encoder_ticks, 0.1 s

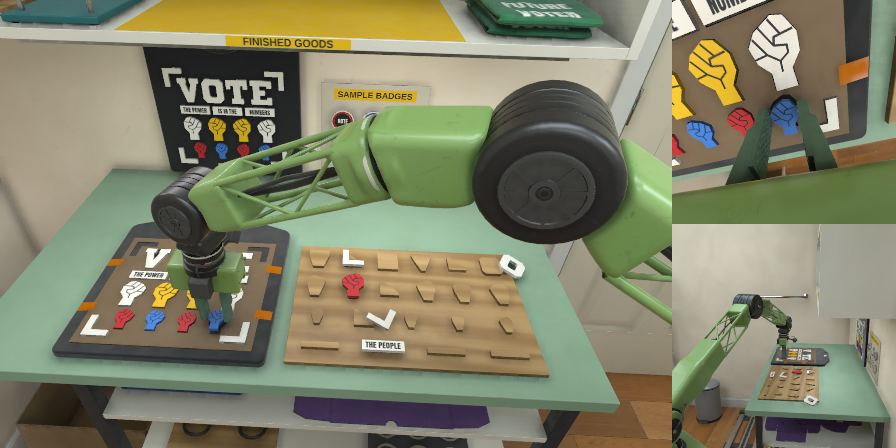R joints -17 59 59 0 63 74, 1058 306 28, 0 0 -100, -84 -55 0, 30. Torso joints 557. Base. Camera 572 606 648, 48 -63 -61, -79 -62 2
1854,2714,2714,2047,2763,2888,30,557,0,0,2048

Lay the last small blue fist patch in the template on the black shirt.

1854,2717,2715,2047,2759,2893,29,557,0,0,2048
